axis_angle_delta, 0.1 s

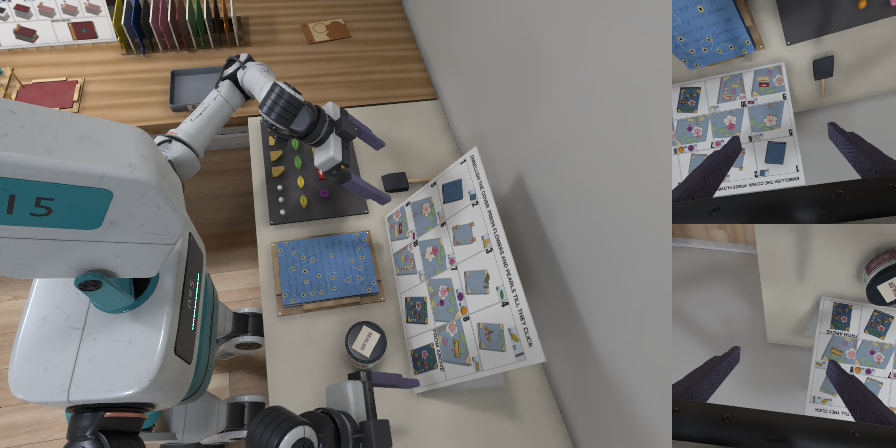R 497 -224 212, 72 3 -69, -4 100 0, 128. L 495 258 213, 72 -3 -69, 3 100 0, 128. Base. Camera 352 -250 898, 6 49 -87, 100 -6 3

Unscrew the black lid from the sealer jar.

right position: 0.0 0.0 0.0; rotation: 0.56 -0.75 0.36 0.1
left position: 0.0 -0.1 0.0; rotation: 0.68 0.53 0.51 0.1
base: 0.0 0.0 3.7
